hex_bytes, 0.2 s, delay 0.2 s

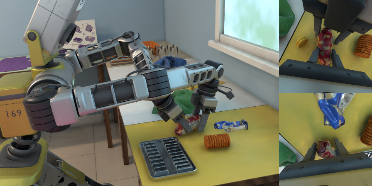R 178 494 956, -25 97 -4, 16 0 -99, 58. L 131 488 939, 55 82 17, 30 0 -95, 37. Base. Camera 514, -3 35 94, 100 7 0

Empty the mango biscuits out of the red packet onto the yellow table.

7E77AE7FA7C37ED76182F7927997B3800800800AE1800800800
